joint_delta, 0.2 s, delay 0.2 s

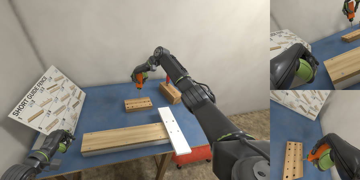R joints 67 34 -31 45 71 -78 -52, 651 -353 997, 4 -1 -100, 71 71 2, 20, tips 4 27 122, 20 47 118, 5 78 126, -12 80 122, -30 69 109. L joints 15 30 -31 110 31 -37 24, 507 73 908, 30 -47 -83, -85 26 -46, 0, tips 21 -44 80, 17 -48 124, 6 -44 75, -10 -40 66, -22 -38 59. Torso joints 469. Base. Camera 100 -40 1449, 69 -35 -63, -45 -89 0

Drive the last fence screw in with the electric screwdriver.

R499499499495500500498485t506540481i500497499m501476492r500492499l503499500 Lt500500500i499500500m500501500r500500500l501500501 B500500500
